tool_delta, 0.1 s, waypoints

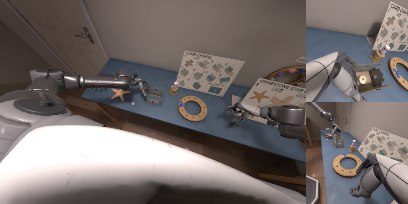R 479 608 233, -33 93 -14, -44 -2 90, 29, tips 13 20 134, 16 82 136, 7 48 80, -11 43 71. L -37 668 467, 61 64 -48, -27 -40 -88, 73, tips 9 10 133, 17 -112 134, 6 -47 80, -11 -43 71. Base. Head 18 61. Camera 763, 0 88 48, 100 0 0

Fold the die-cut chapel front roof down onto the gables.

R418458505492506522501t500500500i500500500m500500499r500500500 L500500500500500500499t500500500i500500500m500500500r500500500 B500500500 E499500
